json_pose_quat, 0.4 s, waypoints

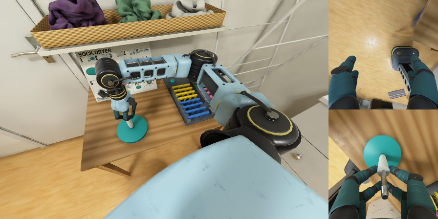R 424 -85 156, 3 -1 -100, 60 -80 2, 18, tips 19 -17 130, 19 17 131, -19 5 127, -19 -5 127. L 354 379 236, 0 0 -100, 0 -100 0, 112, tips 19 66 131, 19 -66 131, -19 -66 131, -19 66 131. Base. Head -38 54. Camera 110 -44 571, 46 -36 -81, -62 -79 0
{"right": {"position": [0.424, -0.085, 0.156], "rotation": [0.009, 0.949, 0.314, 0.012], "gripper": 0.018, "thumb": [0.019, -0.017, 0.130], "index": [0.019, 0.017, 0.131], "middle": [-0.019, 0.005, 0.127], "ring": [-0.019, -0.005, 0.127]}, "left": {"position": [0.354, 0.379, 0.236], "rotation": [0.001, 1.000, 0.000, -0.001], "gripper": 0.112, "thumb": [0.019, 0.066, 0.131], "index": [0.019, -0.066, 0.131], "middle": [-0.019, -0.066, 0.131], "ring": [-0.019, 0.066, 0.131]}, "base": [0.000, 0.000, 0.000], "head": [-0.663, 0.943]}

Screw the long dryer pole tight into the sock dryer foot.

{"right": {"position": [0.422, -0.067, 0.157], "rotation": [0.010, 0.978, -0.207, 0.010], "gripper": 0.003, "thumb": [0.019, 0.001, 0.123], "index": [0.019, -0.010, 0.117], "middle": [-0.019, -0.009, 0.119], "ring": [-0.019, 0.009, 0.119]}, "head": [-0.654, 0.942]}
